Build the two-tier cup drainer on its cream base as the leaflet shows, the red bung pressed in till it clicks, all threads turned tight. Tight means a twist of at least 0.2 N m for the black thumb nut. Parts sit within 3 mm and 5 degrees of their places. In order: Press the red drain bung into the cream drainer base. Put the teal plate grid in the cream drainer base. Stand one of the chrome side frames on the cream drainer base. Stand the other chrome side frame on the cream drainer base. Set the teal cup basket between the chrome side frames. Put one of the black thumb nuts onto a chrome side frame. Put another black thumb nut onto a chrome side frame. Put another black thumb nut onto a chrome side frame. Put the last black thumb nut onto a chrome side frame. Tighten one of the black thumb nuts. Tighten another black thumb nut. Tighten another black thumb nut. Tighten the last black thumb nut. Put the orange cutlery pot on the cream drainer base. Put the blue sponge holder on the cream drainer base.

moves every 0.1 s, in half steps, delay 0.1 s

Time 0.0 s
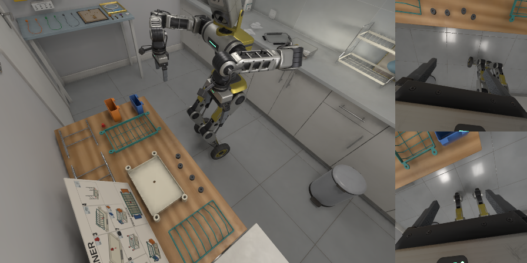C553 R459658466500600500453500588110e449616536 L526636378500600500453500588110e591588407

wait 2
L500500497498500501500
L502502493496502501500
L504504489491504502500
L505506486488504504500
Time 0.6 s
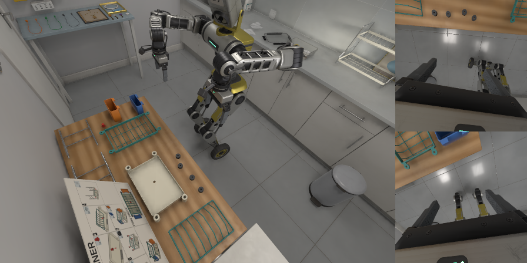C553 R459658466500600500453500588110e449616536 L526636377499600498454502589110e592589407

L504506482485506503500
L505506479484508505500
L505506476479510505500e522508506
L503506473475514506500e525508507
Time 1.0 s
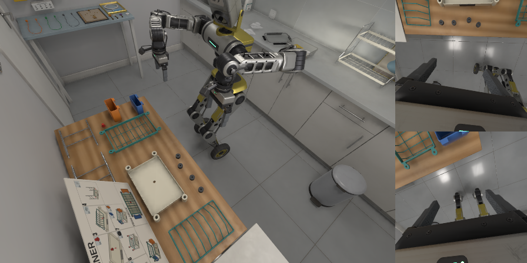C553 R459658466500600500453500588110e449616536 L527637372495599486458511590110e595591407

L500504473473516507500
L495502474472518509500
L491500474467522509500
L483494477464524512500
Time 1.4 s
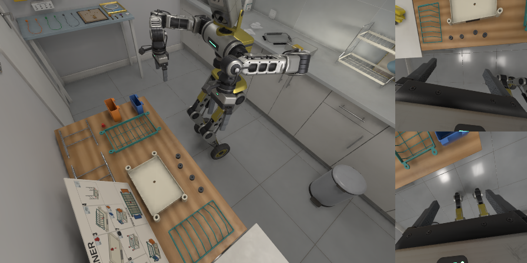C553 R459658466500600500453500588110e448616536 L526638366486593466469528591110e601594408

L475490483461528511500
L466484491460532513500
L457476499458536514500e523536498
L450468512455540516500e525542497
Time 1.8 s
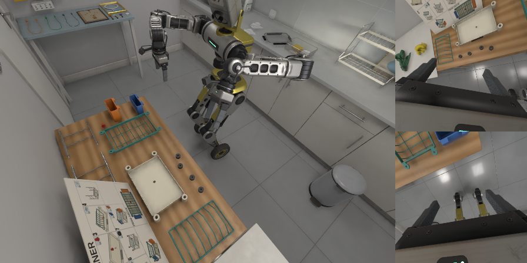C553 R459658466500600500453500588110e448616536 L520635363468577446485553584110e607600408

L439460528450546517500e519542496
L432448546444550519500e514542495
L425434560440554520500e511544492
L424422569434556522500e504542489
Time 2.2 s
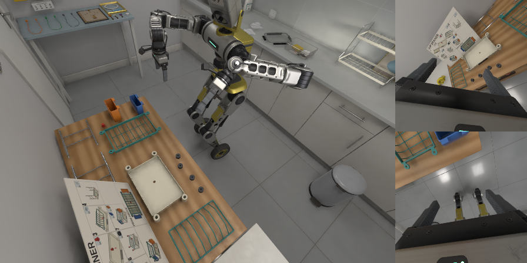C553 R459658466500600500453500588110e449616536 L506625371438547437503581558110e612609407

L429416572428554521500e499536488
L436412572424552519500e493530488
L446416568419548515500e489530486
L456426562412544513500e488528487
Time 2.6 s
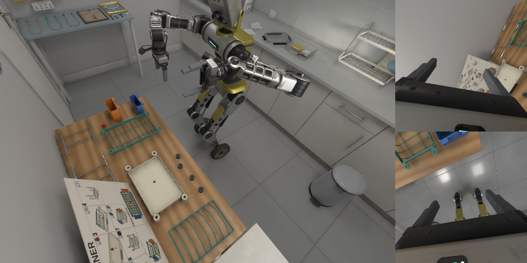C553 R459658466500600500453500588110e449616536 L490604389409500459502600496110e610619403

L464440556408538511500e485526486
L468462551405532506500
L471486549404530501500
L474512549402528498500
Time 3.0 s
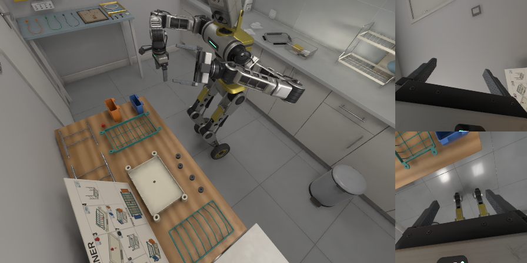C553 R459658466500600500453500588110e449616536 L483596399403479489490578439110e608623401

L478536548399526495500
L480560547398528490500
L484580546400530486500
L490596544402534485500
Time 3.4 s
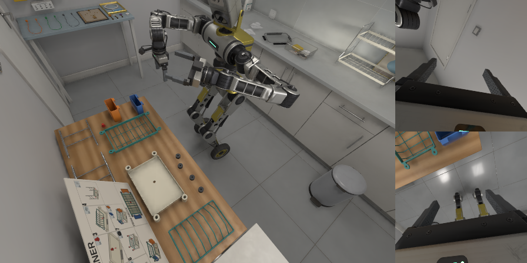C553 R459658466500600500453500588110e449616536 L479605410404489524475515404110e603627398

L501606542405536483500
L509610536407538482500
Re501500502 L516608528410540479500e470506487
Re502500499 L520602517413542477500e469498488
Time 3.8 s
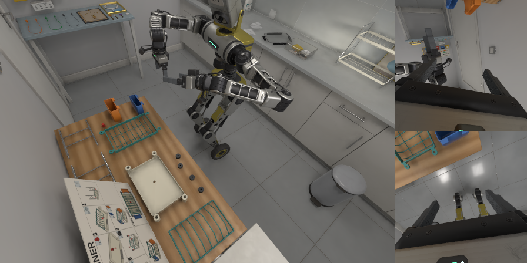C553 R459658466500600500453500588110e449616536 L479629418415527545448456427110e597630395

L526592505418540476500e469496488
L530584490422538475500e470496490
Re500500500 L531572475425534473500e471490491
L533556461428530473500e471488494
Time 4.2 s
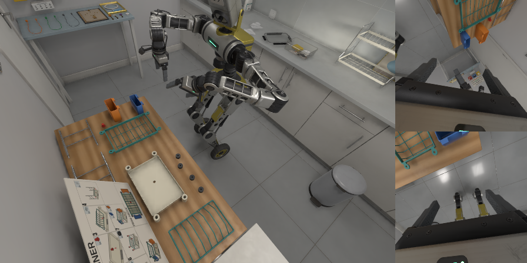C553 R459658466500600500453500588110e448616536 L486650417439571535422439489110e589629393

L532540452434526474500e474488495
L530528446438522474500e476482495
L529516441444518474500e478478497
L529506441449514475500e483482497
